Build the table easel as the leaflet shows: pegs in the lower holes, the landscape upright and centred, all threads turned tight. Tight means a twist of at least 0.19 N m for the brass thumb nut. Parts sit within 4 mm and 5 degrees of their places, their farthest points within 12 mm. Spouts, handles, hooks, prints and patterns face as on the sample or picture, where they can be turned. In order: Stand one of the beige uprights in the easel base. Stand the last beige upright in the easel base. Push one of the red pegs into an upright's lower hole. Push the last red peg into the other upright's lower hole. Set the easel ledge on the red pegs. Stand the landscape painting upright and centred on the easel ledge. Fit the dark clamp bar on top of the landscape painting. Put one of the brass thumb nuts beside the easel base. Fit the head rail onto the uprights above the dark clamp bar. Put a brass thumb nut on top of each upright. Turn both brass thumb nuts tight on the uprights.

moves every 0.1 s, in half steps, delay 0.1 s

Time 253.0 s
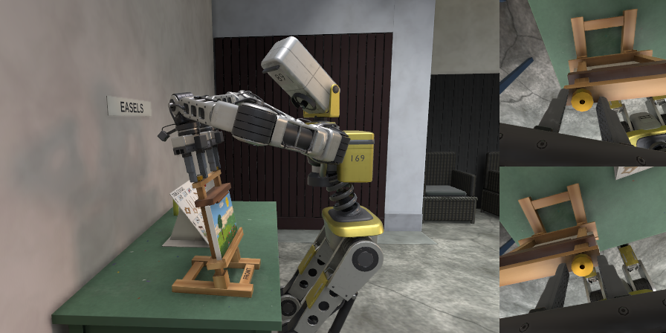C508 R470545529518598497502503600041e495487594 L463545484518598497533497594040e502504434

R500500500482400505500 L500498500480392504500
R500500500483400503500e488522506 L500500500480392504500e504486502
R500500500483400503500 L500500500481392502500
R500500500483400503500 L500500500481392502500
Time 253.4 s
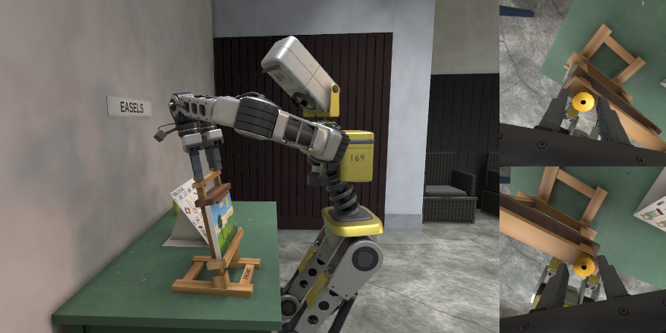C508 R471545529518598497433515573041e492492596 L463545484517598497454510588040e503501434

R500502500483400503500e492520503 L500502500479392501500e505484504
R500500500482402505500 L500500500479392503500
R500500500482402505500 L500498500480392504500
R500500500483400503500e493520501 L499500502480392504500e505484503
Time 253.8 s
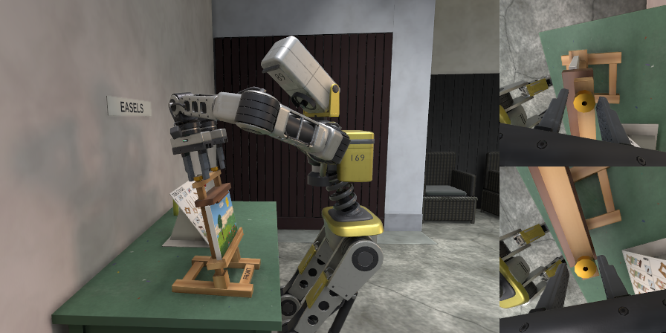C508 R471545529517598497402517506041e490497596 L463545484517598497405517525040e504498435

R500500500483400503500 L500500500481392502500
R500500500483400503500e496516500 L500498500481392502500
R500502500483400503500 L500500500480392504500
R500500500483400503500 L500500500480392504500e506480505
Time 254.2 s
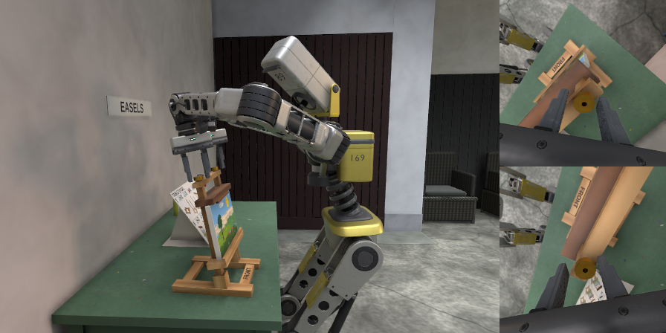C508 R470545529518598497425511435041e489501596 L463545484517598497417513445040e505495435

R500500500483400503500 L500500500481392502500
R500500500480402504500e496514500 L500500500481392502500
R500500500481402502500 L500500500481392502500
R500500500483400503500 L500500500480392504500e507476508
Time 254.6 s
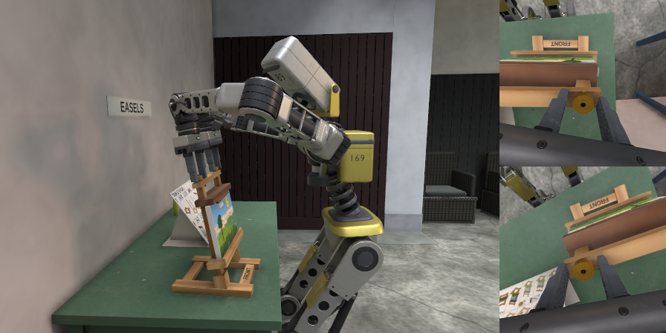C508 R470545529518598497490498401041e488505596 L463545484518598497483500401040e506491436

R500500500482400505500 L500500500480392504500
R500500500482400505500e498508499 L500500500481392502500
R500500500483400503500 L500500500481392502500
R501500498486424502500 L500500500486416502500e505482507
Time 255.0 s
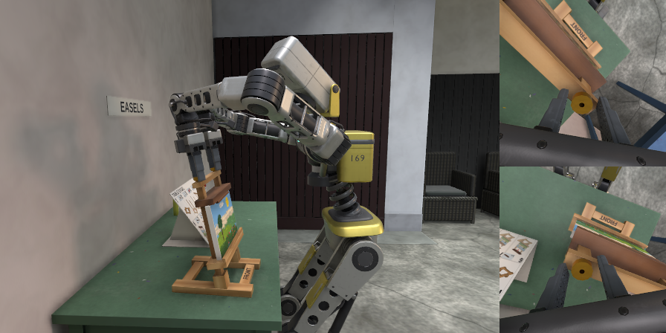C508 R470545529517598497561487422041e487508596 L463545484517598497560487421040e507487438

R500500500493464501500 L500500500493460501500
hold
hold
R501500498500500500500
hold
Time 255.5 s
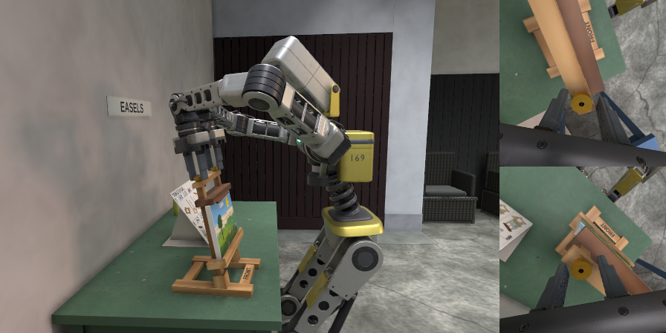C508 R471545529518598497573485433041e487508596 L463545484518598497573485434040e508485439

R500500500
L500502500
hold
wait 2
R500500500500500500495 L500500500500500500495
